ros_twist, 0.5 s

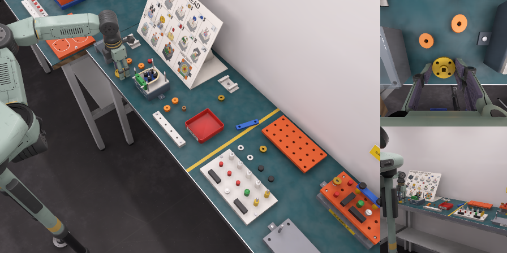R 712 72 20, 0 0 -100, -31 -95 0, 50. Base. Camera 48 -783 1144, 44 34 -83, 58 -82 -3

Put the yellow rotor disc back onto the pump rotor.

twist: {linear: {x: 0.000, y: 0.000, z: 0.026}, angular: {x: 0.00, y: 0.00, z: 0.00}}
gripper: {position: 0.040}
cmd_vel: {linear: {x: 0.000, y: 0.000}, angular: {z: 0.000}}
